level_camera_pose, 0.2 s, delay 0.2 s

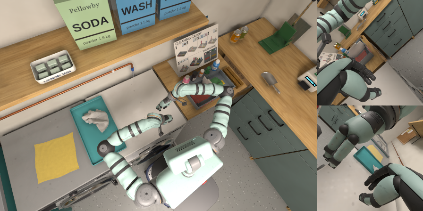R 70 1048 419, -12 99 -5, -90 -14 -41, 18, tips 13 24 104, 18 55 105, 4 54 105. L 99 1053 326, 0 100 0, -82 0 -57, 18, tips 13 -24 105, 18 -55 105, 3 -55 105. Base. Camera 1234, 4 92 39, 100 -4 0
R517762355488599495410486459018t500500500i500500500m500500500 L525763332500600500418500443018t500500500i500500500m500500500 B500500500

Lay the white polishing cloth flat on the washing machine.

R517762355487599495410486459019 L525763331500600500418500443019i500499500 B501590501
